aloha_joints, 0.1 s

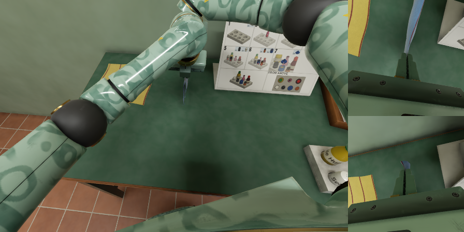R joints 104 22 -111 59 -124 72 -135, 719 -240 955, 47 -18 -87, -35 -94 1, 2. L joints 74 -20 -61 60 66 -108 78, 554 -169 954, 40 -16 -90, -36 -93 1, 2. Torso joints 303. Base. Head -15 56. Camera 149 -19 1326, 54 -14 -83, -26 -97 0
[1.294, -0.342, -1.059, 1.041, 1.154, -1.877, 1.357, 0.02, 1.809, 0.391, -1.938, 1.028, -2.159, 1.253, -2.362, 0.02, 0.303, 0.000, 0.000, 0.000, -0.262, 0.977]

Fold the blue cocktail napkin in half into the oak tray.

[1.289, -0.317, -1.043, 1.104, 1.184, -1.935, 1.386, 0.00, 1.833, 0.389, -1.945, 1.059, -2.166, 1.284, -2.337, 0.05, 0.303, 0.000, 0.000, 0.000, -0.261, 0.977]
